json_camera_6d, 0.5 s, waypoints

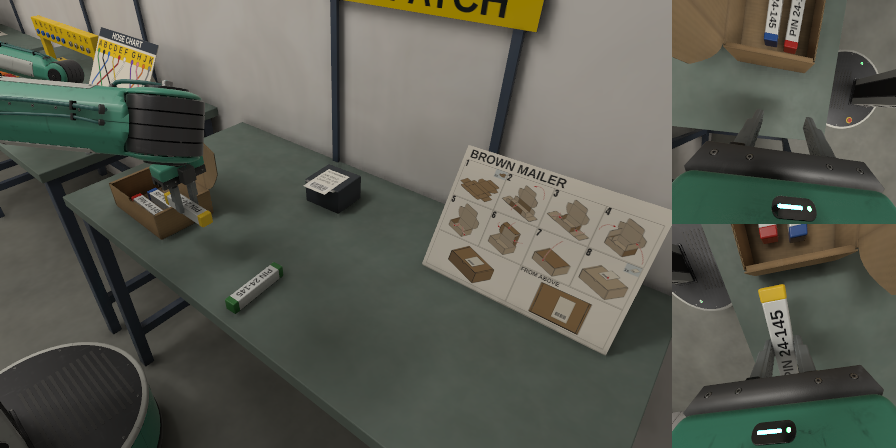R -355 -47 1115, 1 80 60, 67 -45 59, 29. L -690 -227 1365, 27 89 36, -68 44 -59, 60. Base. Camera 758, -1 -81 -59
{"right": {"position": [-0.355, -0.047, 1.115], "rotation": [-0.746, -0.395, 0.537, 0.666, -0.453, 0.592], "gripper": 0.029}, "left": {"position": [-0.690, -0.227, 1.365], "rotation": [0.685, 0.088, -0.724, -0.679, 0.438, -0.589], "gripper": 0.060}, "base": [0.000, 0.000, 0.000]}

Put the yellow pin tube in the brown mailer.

{"right": {"position": [-0.473, -0.131, 1.251], "rotation": [-0.746, -0.394, 0.537, 0.666, -0.454, 0.592], "gripper": 0.021}, "left": {"position": [-0.690, -0.227, 1.365], "rotation": [0.685, 0.088, -0.723, -0.679, 0.438, -0.589], "gripper": 0.060}, "base": [0.000, 0.000, 0.000]}
